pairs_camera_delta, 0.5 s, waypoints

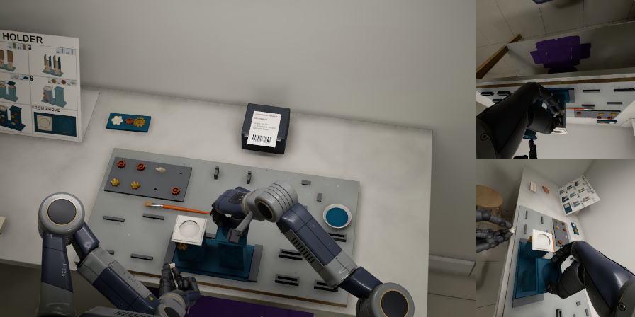R -15 157 1655, 2 59 81, -76 -52 39, 41, tips 15 20 125, 24 76 125, 6 75 125, -10 40 66, -21 39 59. L -157 259 1658, -20 -71 68, -42 -57 -71, 6, tips 15 -36 124, 23 -57 126, 7 -57 125, -9 -40 59, -21 -37 56. Base. Camera 1621, -2 -58 -81

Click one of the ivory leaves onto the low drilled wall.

R: position x=+2 y=+6 z=+8 rotation rx=+0.0 ry=+0.0 rz=+0.2 grip=+4 thumb thumb_x=+0 thumb_y=-4 thumb_z=+0 index index_x=+0 index_y=-1 index_z=+0 middle middle_x=+0 middle_y=+0 middle_z=+0 ring ring_x=+0 ring_y=+0 ring_z=+0 little little_x=+0 little_y=+0 little_z=+0 | L: position x=+31 y=-2 z=+28 rotation rx=+2.8 ry=-2.5 rz=+21.0 grip=-6 thumb thumb_x=+1 thumb_y=-10 thumb_z=-4 index index_x=-1 index_y=+3 index_z=-1 middle middle_x=+0 middle_y=+5 middle_z=-2 ring ring_x=+0 ring_y=+0 ring_z=+0 little little_x=+1 little_y=+0 little_z=+0 | base forward=+0 left=+0 turn_left=+0.0
